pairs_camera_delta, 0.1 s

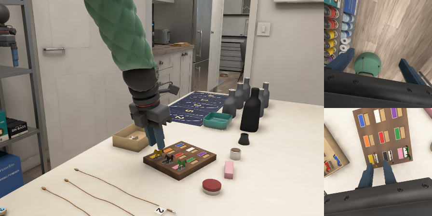R -15 97 785, 17 87 46, 71 21 -67, 24. L -692 -199 1249, -1 96 29, 94 11 -32, 110. Camera 393, 1 -96 -29

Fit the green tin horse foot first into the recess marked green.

R: position x=+23 y=-10 z=-20 rotation rx=+0.0 ry=-0.1 rz=+0.1 | L: position x=+0 y=+0 z=+0 rotation rx=+0.0 ry=+0.0 rz=-0.1
